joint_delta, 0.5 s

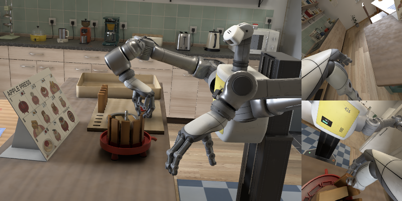R joints 104 26 -69 89 141 -85 -73, 458 122 178, -1 0 -100, -94 34 1, 6, tips 17 38 134, 26 60 135, 7 61 135, -11 46 61. L joints 75 146 -74 138 94 -51 38, 343 576 211, 0 0 -100, -94 -34 0, 104, tips 9 10 133, 25 -112 135, 6 -113 135, -11 -113 131. Torso joints 575. Camera 507 1340 625, -6 -95 -31, -100 4 6

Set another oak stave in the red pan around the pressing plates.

R489497489510488515495494t499520492i497489495m499491496r500499501 L500500499500499501500500
